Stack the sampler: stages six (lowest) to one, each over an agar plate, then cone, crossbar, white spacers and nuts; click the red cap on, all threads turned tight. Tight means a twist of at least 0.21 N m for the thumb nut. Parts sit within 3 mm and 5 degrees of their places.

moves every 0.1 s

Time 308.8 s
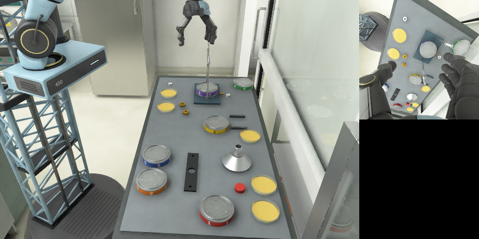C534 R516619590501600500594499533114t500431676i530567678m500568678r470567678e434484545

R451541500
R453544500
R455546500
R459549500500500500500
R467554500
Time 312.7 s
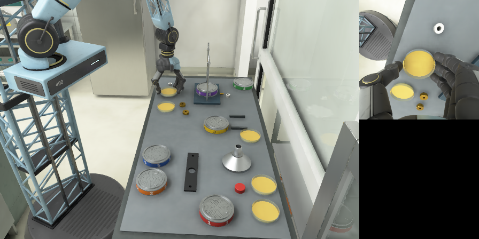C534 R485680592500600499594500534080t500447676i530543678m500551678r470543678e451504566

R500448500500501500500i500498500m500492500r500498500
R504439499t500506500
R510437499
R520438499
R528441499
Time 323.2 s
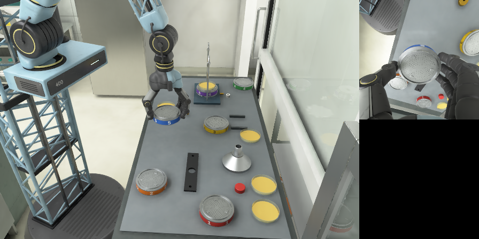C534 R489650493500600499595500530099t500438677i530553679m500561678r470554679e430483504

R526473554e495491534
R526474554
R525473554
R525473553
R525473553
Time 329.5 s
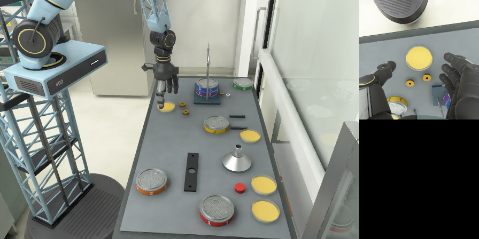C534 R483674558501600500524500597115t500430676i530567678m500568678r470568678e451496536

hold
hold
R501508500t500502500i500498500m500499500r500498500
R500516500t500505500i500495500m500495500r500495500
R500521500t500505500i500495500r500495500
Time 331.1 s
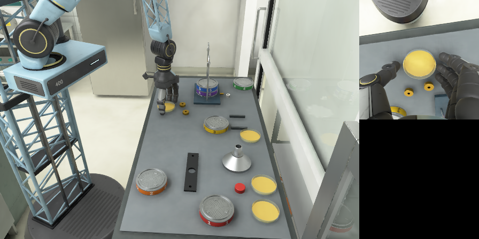C534 R484684558501600500525500597089t500442676i530554678m500554678r470554678e459504542

Rt500510500i500489500m500489500r500489500
Rt500509500i500495500m500495500r500495500
Rt500498500i500495500m500501500r500495500
Rt500502500i500499500m500498500r500499500
Rt500505500i500498500m500495500r500498500
hold
R499499500t500507500i500498500r500498500
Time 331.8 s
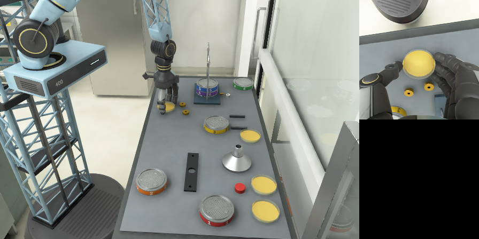C534 R484684558501600500525500597079t500447676i530544678m500550678r470544678e459503542

R499492500500501500500m500494500
R500483500500503500500t500506499i500498500m500493499r500498500
R502468501500508500500
R504457503500513501500
R510448506500517500500
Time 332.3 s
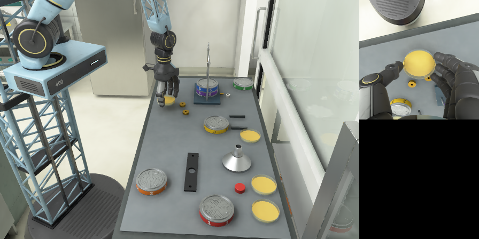C534 R484672559501600500535500594079t500448676i530543678m500550678r470542678e450495537

R516445509500518500500
R524446514500519501500e468477495
R530450519500519501500e476484502
R537457523500519500500e486492506
R540462525500519500500
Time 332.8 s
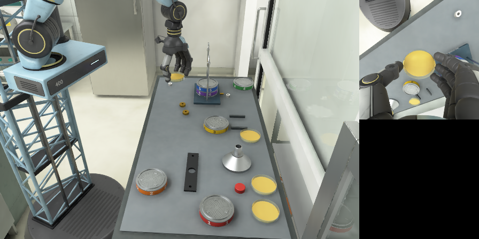C534 R497646566501600499564500577079t500448676i530543678m500550678r470542678e436484535

R543466526500519500500
R545468527500518500500
R545469528500518500500
R545470528500519500500
R544470527500518500500
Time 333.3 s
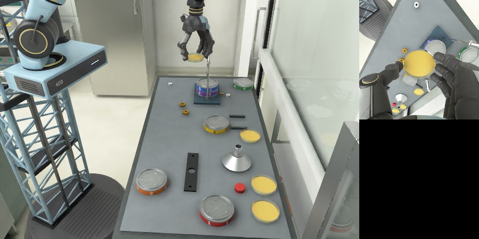C534 R520629580500600499586501551079t500448676i530543678m500550678r470542678e439487541

R540473525500517499500
R531478519500513499500
R521485512500509499500
R511492506
hold
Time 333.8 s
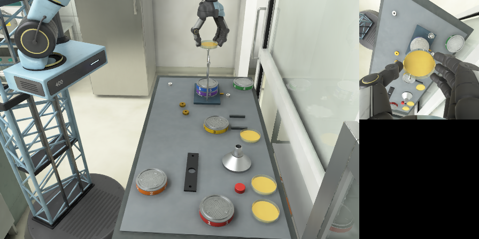C534 R534619589500600499595500532079t500448676i530543678m500550678r470542678e444492547

hold
hold
R500511500
R500526500
R500543499
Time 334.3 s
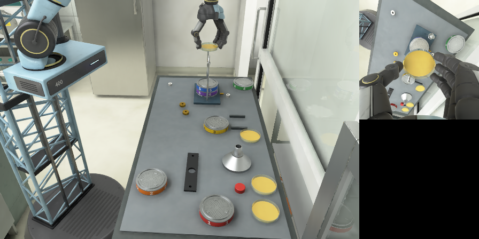C534 R534624589500600499595500533079t500448676i530543678m500550678r470542678e446493547

R500552499
R499559499
R499559499
R499557499
R498551499
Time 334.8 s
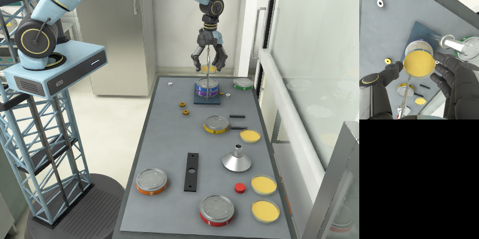C534 R534653589500600499595500533079t500448676i530543678m500550678r470542678e458506552

R498538499
R499524500
R500514500
R500511500
R500506500
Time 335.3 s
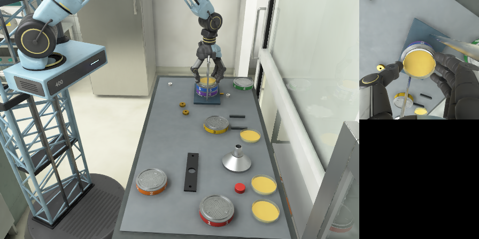C534 R534666589500600499595500533079t500448676i530543678m500550678r470542678e464513554

hold
hold
R500500499
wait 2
Rt500503500i500499500m500496500
R500499500t500499500i500499500m500499500
Ri500501500m500501500r500501500
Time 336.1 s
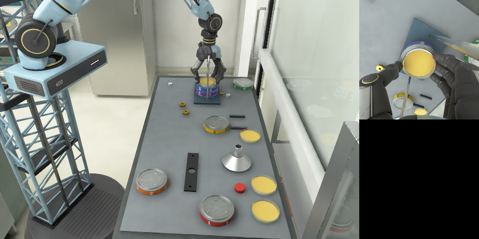C534 R534666589500600499595500533080t500447676i530543678m500551678r470542678e464513554

R500497500t500499500
R500488500t500499500i500502500m500501500r500502500
R500477500i500502500m500502500r500502500
R502461501t500495500i500508500m500505500r500508500
R507453503t500492500i500513500m500508500r500513500
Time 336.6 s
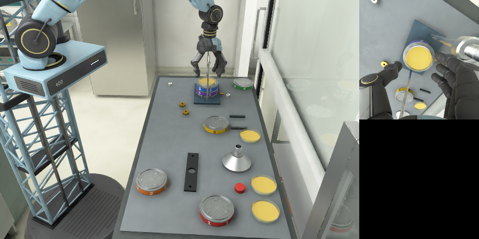C534 R535655589501600499595500533086t500444676i530548678m500554678r470547678e460508552

R522461510500498500500t500489500i500515500m500510500r500515500
R536480517500494501500t500488500i500514500m500511500r500514500
R546505522500491501500t500488500i500512500m500512500r500513500
R548521523500490500500t500491500i500510500m500509500r500510500
R547528522500490500500t500495500m500505500
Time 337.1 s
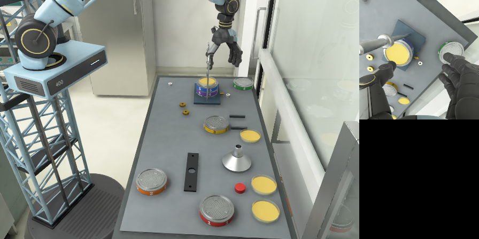C534 R554652598500600499590501544117t500429676i530567678m500570678r470567678e467517554

R547529522500489499500t500499500m500501500
R546530522500489499500m500499500
R544530521500490499500e522559524
R540526519500491499500t500499500e515557529
R536523517501492498500m500499500e512554527
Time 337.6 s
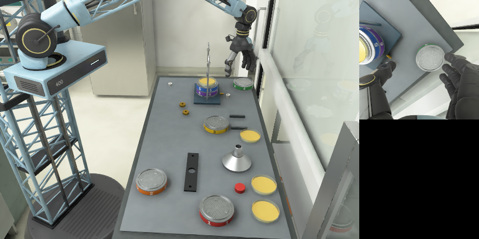C534 R577665609499600499581502559117t500429676i530569678m500570678r470568678e480547565

R530521515501493498500e511551515
R520521510500495499500e509544507
R511519505500497499500e507530503
R505511502e502513503
hold
